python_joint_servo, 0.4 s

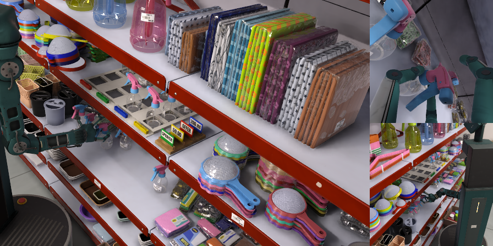R joints -51 -6 89 58 -55 -1, 277 421 114, 41 88 -25, 83 -25 49, 66, tips 0 -26 152, 63 37 152, -22 13 154. Torso joints 529. Base. Camera 940 -1126 1315, -14 82 -56, 96 25 12
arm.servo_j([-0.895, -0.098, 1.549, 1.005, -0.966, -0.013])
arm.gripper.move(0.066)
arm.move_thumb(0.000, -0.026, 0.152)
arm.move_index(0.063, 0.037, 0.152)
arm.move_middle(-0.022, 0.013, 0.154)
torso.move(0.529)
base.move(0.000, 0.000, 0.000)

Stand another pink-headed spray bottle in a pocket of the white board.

arm.servo_j([-1.126, -0.361, 1.966, 0.575, -0.726, 0.640])
arm.gripper.move(0.051)
arm.move_thumb(0.000, -0.021, 0.151)
arm.move_index(0.064, 0.036, 0.152)
arm.move_middle(-0.015, 0.008, 0.152)
